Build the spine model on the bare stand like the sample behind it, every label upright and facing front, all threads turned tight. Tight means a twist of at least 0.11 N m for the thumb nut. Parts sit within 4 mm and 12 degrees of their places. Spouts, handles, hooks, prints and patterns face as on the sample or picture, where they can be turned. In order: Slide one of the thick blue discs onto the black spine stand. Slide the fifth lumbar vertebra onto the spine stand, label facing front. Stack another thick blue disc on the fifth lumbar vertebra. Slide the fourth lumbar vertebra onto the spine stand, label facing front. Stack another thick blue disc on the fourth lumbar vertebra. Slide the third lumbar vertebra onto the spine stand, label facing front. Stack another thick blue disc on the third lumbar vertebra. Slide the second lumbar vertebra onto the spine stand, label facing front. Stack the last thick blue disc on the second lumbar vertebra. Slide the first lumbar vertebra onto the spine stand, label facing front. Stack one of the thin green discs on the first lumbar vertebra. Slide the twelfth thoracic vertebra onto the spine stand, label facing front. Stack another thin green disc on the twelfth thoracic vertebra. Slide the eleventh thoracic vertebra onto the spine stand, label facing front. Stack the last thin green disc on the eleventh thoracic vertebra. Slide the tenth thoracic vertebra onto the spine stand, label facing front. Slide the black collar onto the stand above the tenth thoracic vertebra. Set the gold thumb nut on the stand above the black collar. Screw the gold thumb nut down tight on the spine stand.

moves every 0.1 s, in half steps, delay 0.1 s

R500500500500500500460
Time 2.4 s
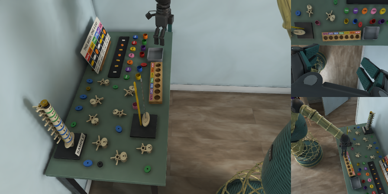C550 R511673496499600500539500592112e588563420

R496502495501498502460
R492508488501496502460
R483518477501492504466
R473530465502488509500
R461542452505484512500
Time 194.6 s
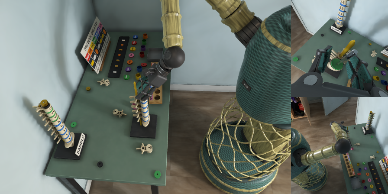C550 R480689418436576492488500599054e525589529

R548490504e512490508
R562490502500504500500e512486498
R567498495500508500500
R559516473501512502500
R542540448501516502500
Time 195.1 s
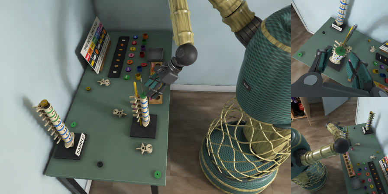C550 R495688418435576494492501600054e527584522

R521564432500514500500e456510375
R501578428500510497500e447532379
R485582434500508497500e449544394
R475584440e453552408
R468584444499502498500e455558423
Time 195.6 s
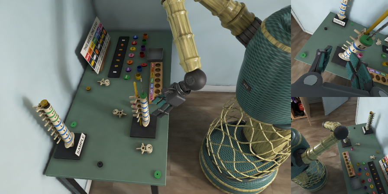C550 R497707400435576502503500600054e514593490

R463584447499500498500e457562431
R460588453e462566437
R461588457e465568443
R466582463e470564452
R474574472e476558457
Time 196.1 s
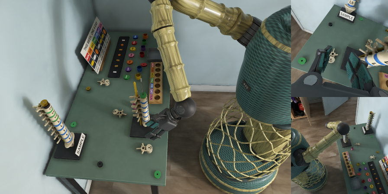C550 R487731386436577503504500600054e504610472

R483564483498500501500e481548469
R489548491e486538478
R496534495500500500500e491526487
R499518498
R500508500
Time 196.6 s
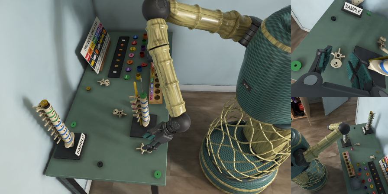C550 R483745383436577503504500600054e501619466

hold
hold
hold
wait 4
R498506501500502500500
R496516501
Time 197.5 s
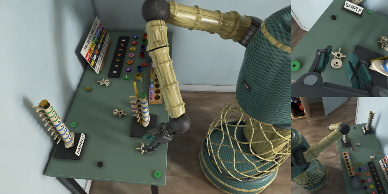C550 R483746383436577503504500600054e501620466

R494530500
R494538500
R494536500
R496528501
R498516501
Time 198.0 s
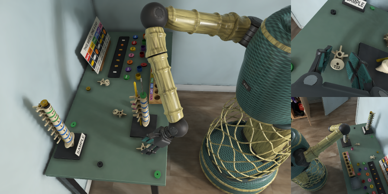C550 R481755383436577503505500600054e499626463

R500508500
hold
hold
hold
R500500500500502500476
hold
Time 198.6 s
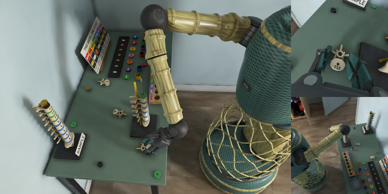C550 R481756383436577503505500600054e499627463

hold
hold
hold
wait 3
R500496500
R500486500
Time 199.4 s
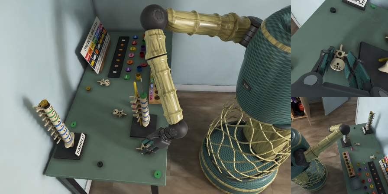C550 R481756383436577504506500600040e499627463

R502470499e501484517
R502452499e507470520
R500430503e515450524
R498410504e522436532
R498398504e527430535
